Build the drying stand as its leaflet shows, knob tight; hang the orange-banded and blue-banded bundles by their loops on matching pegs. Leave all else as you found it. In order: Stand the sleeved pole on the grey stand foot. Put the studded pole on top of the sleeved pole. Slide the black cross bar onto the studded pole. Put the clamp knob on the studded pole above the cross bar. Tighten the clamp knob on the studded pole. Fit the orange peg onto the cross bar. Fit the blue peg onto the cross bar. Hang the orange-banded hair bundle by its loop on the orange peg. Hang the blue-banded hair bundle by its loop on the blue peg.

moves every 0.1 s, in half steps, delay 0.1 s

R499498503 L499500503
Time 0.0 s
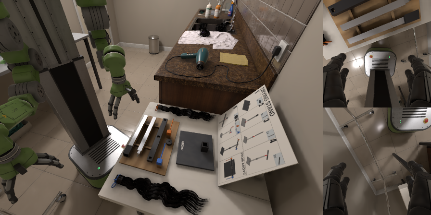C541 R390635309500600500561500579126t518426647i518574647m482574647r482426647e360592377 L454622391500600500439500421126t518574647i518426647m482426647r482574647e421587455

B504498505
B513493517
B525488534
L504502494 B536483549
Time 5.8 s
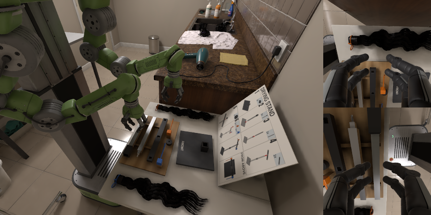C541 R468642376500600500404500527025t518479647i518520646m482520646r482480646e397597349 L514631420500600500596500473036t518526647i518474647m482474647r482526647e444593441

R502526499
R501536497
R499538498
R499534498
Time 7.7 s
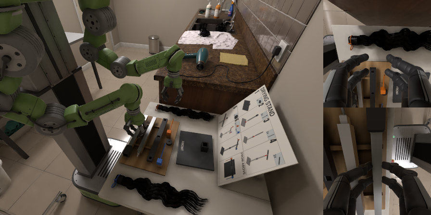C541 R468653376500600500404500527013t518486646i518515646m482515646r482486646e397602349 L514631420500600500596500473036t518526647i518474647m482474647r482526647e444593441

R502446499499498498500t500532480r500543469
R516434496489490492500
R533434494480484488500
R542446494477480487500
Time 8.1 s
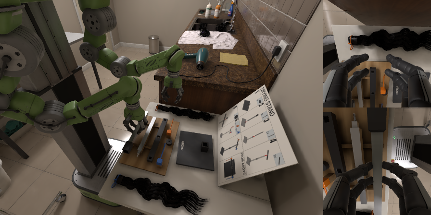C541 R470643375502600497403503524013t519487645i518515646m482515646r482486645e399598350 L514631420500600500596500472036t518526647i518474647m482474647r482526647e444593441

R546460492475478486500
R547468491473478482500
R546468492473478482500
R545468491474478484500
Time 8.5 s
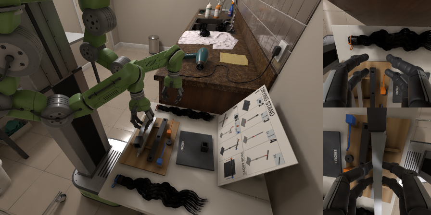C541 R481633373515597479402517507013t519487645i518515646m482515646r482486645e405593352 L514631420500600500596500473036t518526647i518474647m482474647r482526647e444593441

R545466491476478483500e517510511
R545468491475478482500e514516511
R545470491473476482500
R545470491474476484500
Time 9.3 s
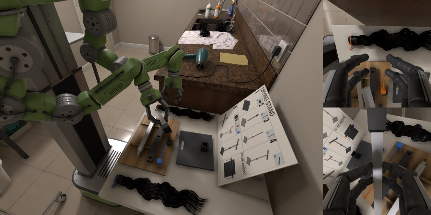C541 R502620368548576455413534464013t519487645i518515646m482515646r482486645e410596356 L514631420500600500596500472036t518526647i518474647m482474647r482526647e445593441

R545480491476478483500
R544480489476476483500
R545482488475476482500
R545486488473478482500
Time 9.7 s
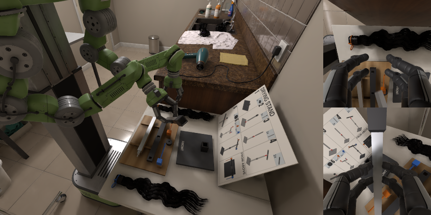C541 R513615365564560452425534443013t519487645i518515646m482515646r482486645e410598356 L514631420500600500596500472036t518526647i518474647m482474647r482526647e444593441

R545486488473478482500
R545488486475476482500
R543488487476476483500
R543488487476476483500
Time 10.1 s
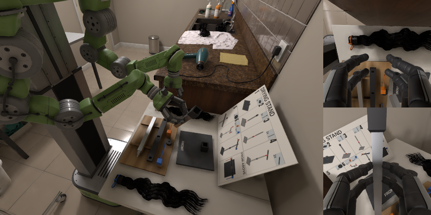C541 R524612363578541454441529425013t519487645i518515646m482515646r482486645e409602355 L514631420500600500596500472036t518526647i518474647m482474647r482526647e444593441

R545490488475476482500
R545492486475476482500
R545492486476478483500
R546492485476478483500
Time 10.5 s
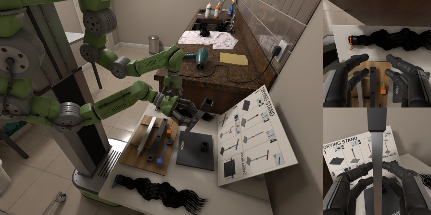C541 R535609360590523462458519411013t519487645i518515646m482515646r482486645e409605354 L514631420500600500596500472036t518526647i518474647m482474647r482526647e444593441

R546492485476476483500
R542494485476478483500
R534498487481482485500
R522518491488486490500
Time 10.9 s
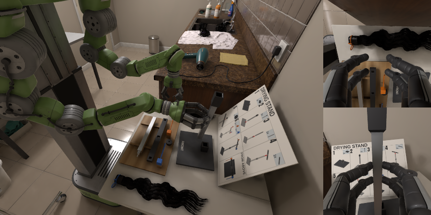C541 R546607358597506475475505403013t519487645i518515646m482515646r482486645e411607353 L514631420500600500596500472036t518526647i518474647m482474647r482526647e444593441

R511532495493492495500
R504524498
Rt500531481i500454466m500455467r500543470
hold
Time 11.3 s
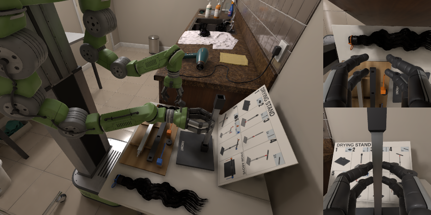C541 R550611357598500481481500402013t519487645i518515646m482515646r482486645e412611353 L514631420500600500596500472036t518526647i518474647m482474647r482526647e444593441

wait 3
R497498499
hold
hold
R497498499
R498502501499500498500
R498506501496502497500
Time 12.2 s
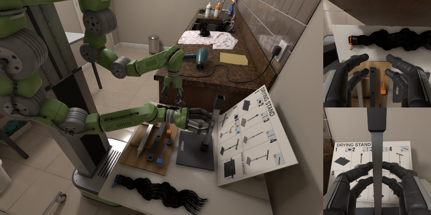C541 R549611356598500481481500402013t519487645i518515646m482515646r482486645e412611353 L514631420500600500596500472036t518526647i518474647m482474647r482526647e444593441

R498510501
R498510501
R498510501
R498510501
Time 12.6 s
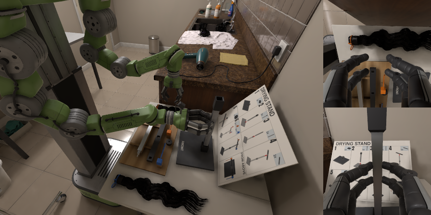C541 R550614357598499480480498402013t519487645i518515646m482515646r482486645e413612353 L514631420500600500596500472036t518526647i518474647m482474647r482526647e444593441

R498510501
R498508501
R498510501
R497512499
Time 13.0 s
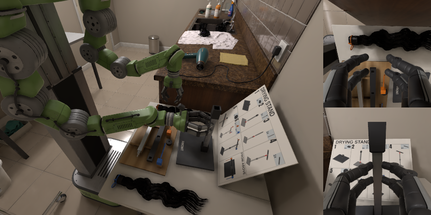C541 R550616357598498480480498402013t519487645i518515646m482515646r482486645e413613353 L514631420500600500596500472036t518526647i518474647m482474647r482526647e444593441

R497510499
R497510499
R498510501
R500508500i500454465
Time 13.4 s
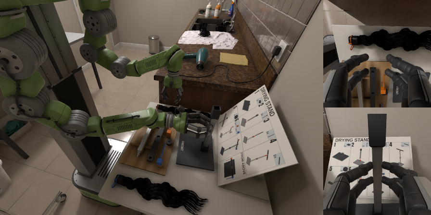C541 R550619357598499480480498402013t519487645i518515646m482515646r482486645e413614353 L514631420500600500596500472036t518526647i518474647m482474647r482526647e444593441

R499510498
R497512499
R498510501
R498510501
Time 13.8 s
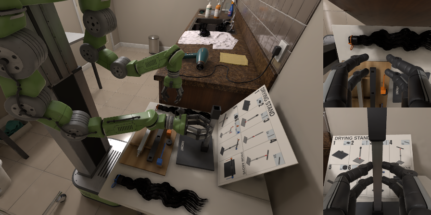C541 R550621357598499480480498402013t519487645i518515646m482515645r482486645e413615353 L514631420500600500596500472036t518526647i518474647m482474647r482526647e444593441

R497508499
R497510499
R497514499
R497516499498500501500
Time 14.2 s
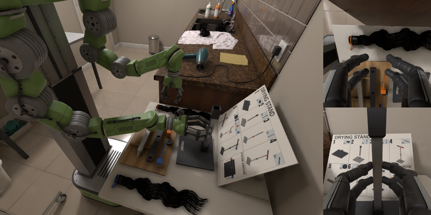C541 R550622357598498480480499402013t519487645i518515646m482515645r482486645e413615353 L514630420500600500596500472036t518526647i518474647m482474647r482526647e444593441

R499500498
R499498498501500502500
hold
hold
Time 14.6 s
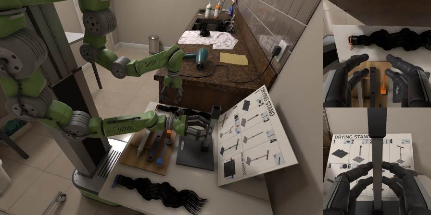C541 R550622357598498480480498402013t519487645i518515646m482515645r482486645e413615353 L514631420500600500596500472036t518526647i518474647m482474647r482526647e445593441

R496500500
hold
Rt500517492i500473486m500474487r500524488
Rt501500500i500499500m500499500r500501500
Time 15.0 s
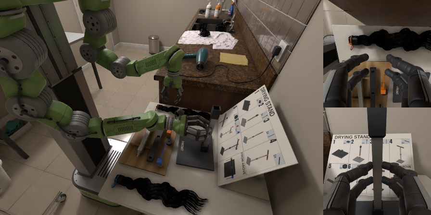C541 R550622357598498480480498402013t519486646i518515646m482515646r482486645e413615353 L514631420500600500596500472036t518526647i518474647m482474647r482526647e444593441

Rt500499500i500501500m500501500r500499500
Rt500499500i500501500m500501500r500499500
Rt500499500i500501500m500501500r500499500
Rt500498500i500502500m500502500r500499500
Rt500493500i500506500m500506500r500494500
Rt499493500i500506500m500506500r500493500
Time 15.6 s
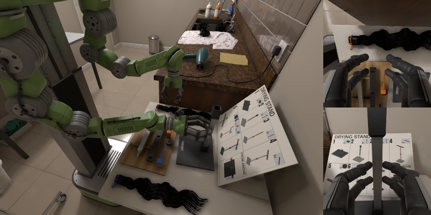C541 R550622357598498480480498402020t519483646i518519646m482518646r482483646e413615353 L514631420500600500596500472036t518526647i518474647m482474647r482526647e444593441

Ri500504500
hold
R484498504
R457498509
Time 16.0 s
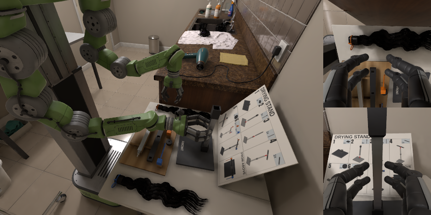C541 R549622357598498480480498402032t518476646i518524646m482524646r482476646e413615353 L514631420500600500596500472036t518526647i518474647m482474647r482526647e444593441

R437500512504504503500
R428504517513512507500
R435506518520518512500
R451508514523520515500
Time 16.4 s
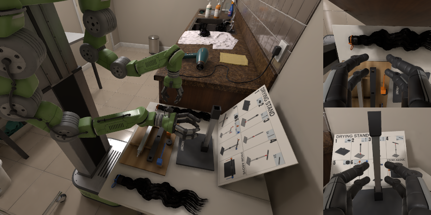C541 R536623360597504475475503403032t518476646i518524646m482524646r482476646e403615351 L514630420500600500596500472036t518526647i518474647m482474647r482526647e444593441

R463510512525522514500
R468510512526524516500
R468508512526524516500
R466508513526524516500
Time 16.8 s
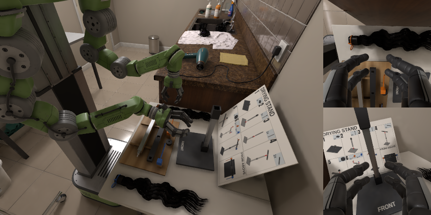C541 R528626362590520462458518411032t518476646i518524646m482524646r482476646e402612351 L514631420500600500596500472036t518526647i518474647m482474647r482526647e445593441

R466508513527522518500
R466508513527522518500
R468508512526524516500
R468508512526524516500
